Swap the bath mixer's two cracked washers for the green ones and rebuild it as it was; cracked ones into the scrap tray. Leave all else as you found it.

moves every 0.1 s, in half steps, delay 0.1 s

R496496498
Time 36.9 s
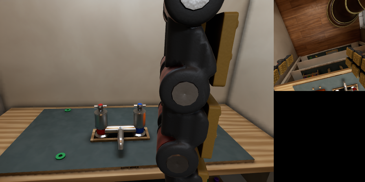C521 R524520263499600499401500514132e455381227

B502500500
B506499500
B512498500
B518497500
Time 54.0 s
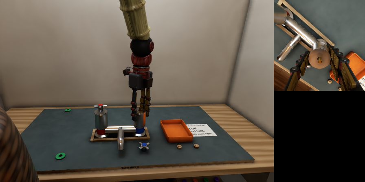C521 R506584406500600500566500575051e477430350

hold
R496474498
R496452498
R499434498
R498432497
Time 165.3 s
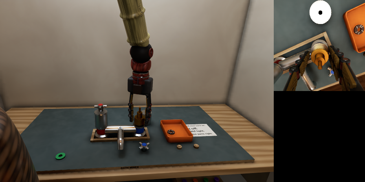C521 R506589406500600500596500472053e477435352

R499496498502414499500
R499496498500390500500
R496496498499388498500
R497496499499386498500
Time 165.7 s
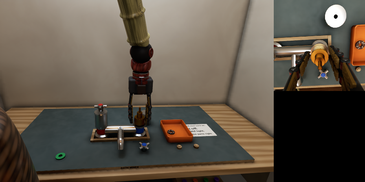C521 R506589406500600500598500518053e477434351

R496496498500388500500
R499496498500388500500
R499496498502388499500
R499496498502388499500
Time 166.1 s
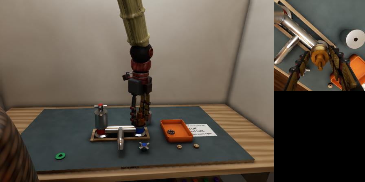C521 R506589406500600500557500582053e477435351

R498496497500388500500
R498496497499388498500
R499496498499394498500
R497496499500430500500
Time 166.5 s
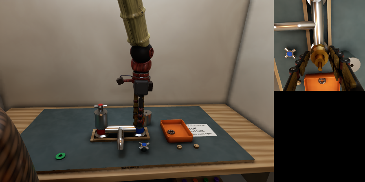C521 R506589406500600500483500599053e477434351

hold
R499496498502496499500
R499496498502500499460
R498496497500500500460
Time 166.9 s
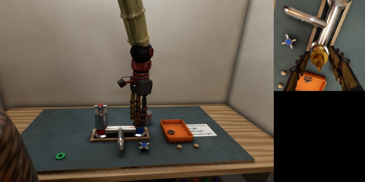C521 R506589406500600500454500589053e477434351

R496496498500500500460
hold
R499496498500500500460
R497496499500500500460
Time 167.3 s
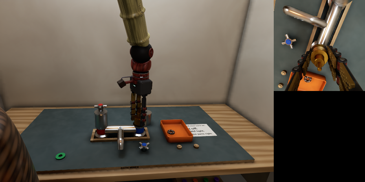C521 R506589406500600500453500588042e477434351

R497496499500500500490
R497496499502500499490
R497496499502500499490
hold
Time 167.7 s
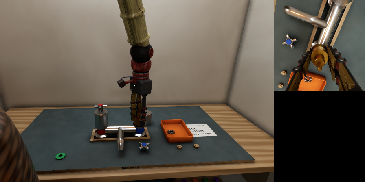C521 R506589406500600500453500588042e477434351

R497496499501508502500
R497496499501544502500
R497496499501586502500
R499496498501610502500
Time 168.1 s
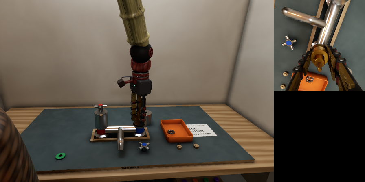C521 R506589406500600500463500593042e477435352

R499496498501614502500
R499496498503614501500
R499496498503614501500
R498496497503616501500
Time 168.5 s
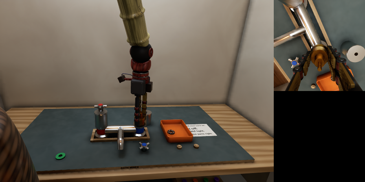C521 R506589406500600499538501592041e477435352

R498496497503614501500
R498496497502608499500
R498496497500600500500
R497496495500590500500
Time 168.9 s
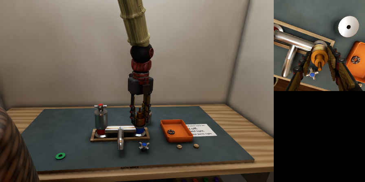C521 R506589406499600500592500539041e477435351

R497496495502580499500
R497496495500566500500
R497496495500552500500
R497496495499532498500
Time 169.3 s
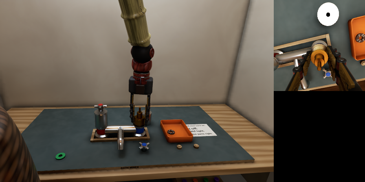C521 R506589406499600500599501485042e477435351

hold
hold
hold
R494496494499504503513
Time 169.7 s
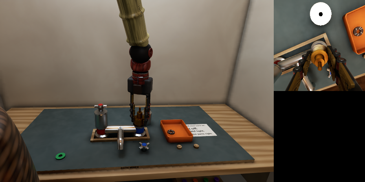C521 R507589406501600501596499473041e477434351

hold
hold
hold
hold
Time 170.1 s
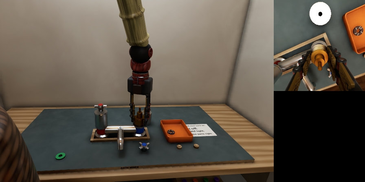C521 R506589406501600500596499472045e477434351

R499496498
hold
hold
hold
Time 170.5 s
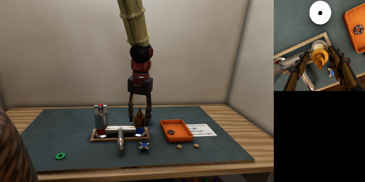C521 R506589406500600500596500471055e477435351

hold
R498474497
R498454497
R497438499
R496440498
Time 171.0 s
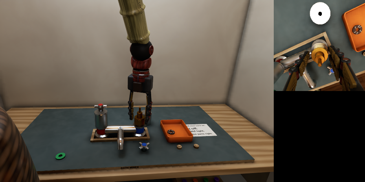C521 R506585406500600501596500471055e476431350

R497438499
R499440503498498501514
R507442522
R516450545500496500500
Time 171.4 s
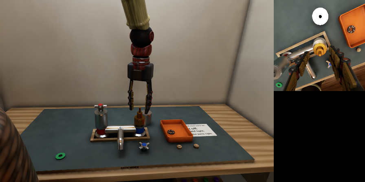C521 R506574406500600501596500472055e474423347

R527476576500494500500
R533506593500492500500
R532544592500490500500
R526572574500492500500
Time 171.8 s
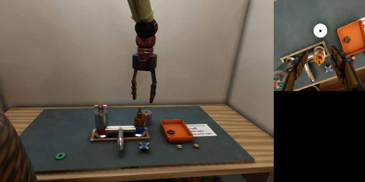C521 R511569419500600500597500475066e476428351

R513582542502494499500
R507568517503496498500
R500538500
hold
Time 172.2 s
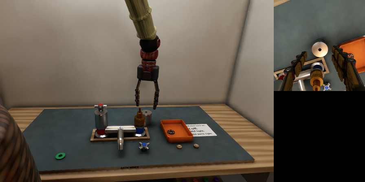C521 R515584430499600499598500480069e479445359

R498496497502500499500
hold
hold
hold
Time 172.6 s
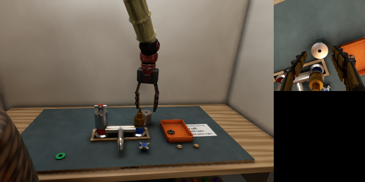C521 R515586430500600500598500480068e479447359

R497520499
R497544499
R496560498
R500550500
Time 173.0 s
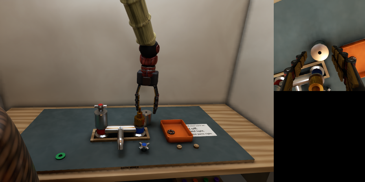C521 R515590430500600500598500480068e479451360

R499530498
hold
hold
R497494495500500500460
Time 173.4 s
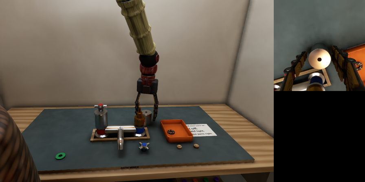C521 R515598431500600500598500480069e480457362

R498496497500500500460
R497496499500500500460
hold
hold
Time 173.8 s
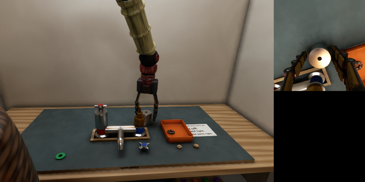C521 R515598430500600500598500480069e480456361

R498496497500500500460
R498496497500500500460
R498496497500500500460
R498496497502500499490
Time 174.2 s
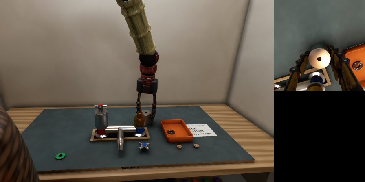C521 R515598430500600500598500480052e480456361

R499496498502500499490
R499496498500500500490
hold
hold
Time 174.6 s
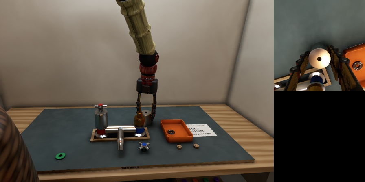C521 R515598430500600500598500480051e480456361

hold
hold
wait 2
R498466497
R497434495
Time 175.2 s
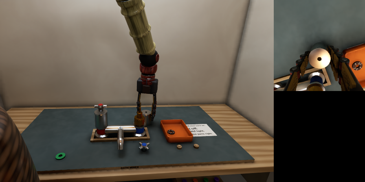C521 R515598430500600500598500480051e480456361

R497400495
R494388487
R492384481
R488386472
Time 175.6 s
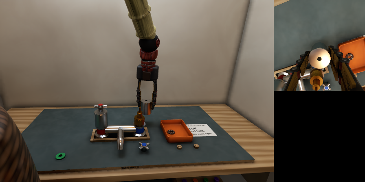C521 R515579429500600501598500480051e478443358

R483396456
R477408441498502501500
R471436421
R466470410498502501500
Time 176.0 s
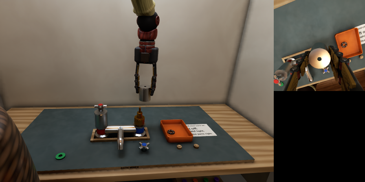C521 R511560420500600501598500480051e475424350

R471510423498502501500
R478538450
R489552476
R496552491
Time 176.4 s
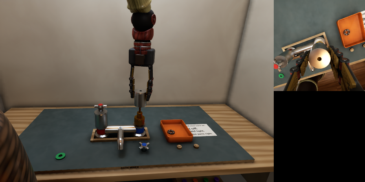C521 R506565406499600500598501479051e473418344

R499546498
R498540497
R498522497
hold
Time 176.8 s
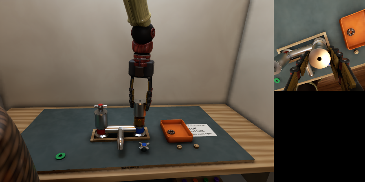C521 R506573406499600500598501479051e475423346

hold
hold
hold
R497500499
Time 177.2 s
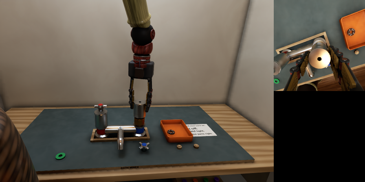C521 R506574406499600500598501479051e475423347

R496504498
R498514497
R499520498
R499526498
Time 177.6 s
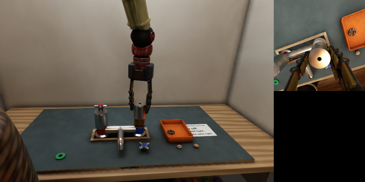C521 R506576406499600500598501479051e475425347

R497528499
R496530498
R498526497
R498514497
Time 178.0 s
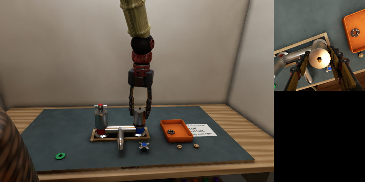C521 R506583406499600500598501479051e476429349

hold
hold
R498500497501500497514
hold
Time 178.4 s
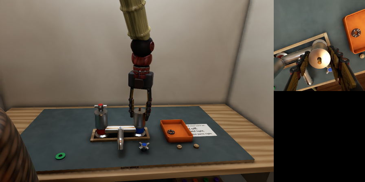C521 R506584406499600500598501479051e476431350

Re504508514
hold
R499498498500500500500
hold
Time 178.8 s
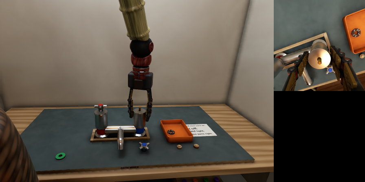C521 R507584406500600500598500479062e476431350

hold
hold
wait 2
R497476499
R497454499
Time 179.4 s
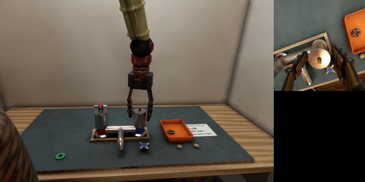C521 R506584406500600500598500479065e476431350

R497436499
R497436492500500500495
R503440479500498500500
R507450457498496501500
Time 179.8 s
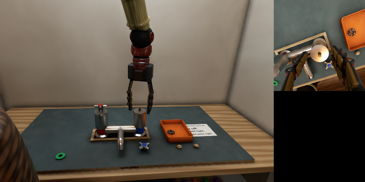C521 R506574406500600501598500479065e475423347

R513474429498496501500
R517502407500496500500
R516538405500496500500
R514564421500494500500
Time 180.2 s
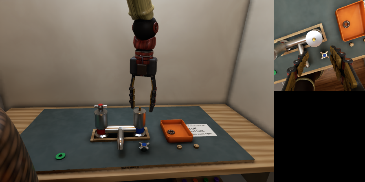C521 R509569394500600500598500481060e476415339

R509588446497490499500
R504596466497488499500
R501586483499488498500
R498566489502490499500
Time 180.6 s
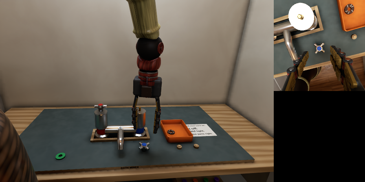C521 R511585381499600500599500487060e482424340

R498534494
hold
hold
hold
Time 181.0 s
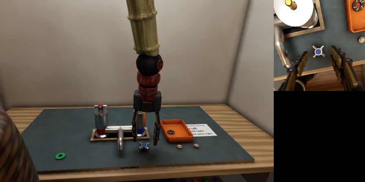C521 R512595381500600500600500492060e485431342

hold
hold
R497516499
R494534499
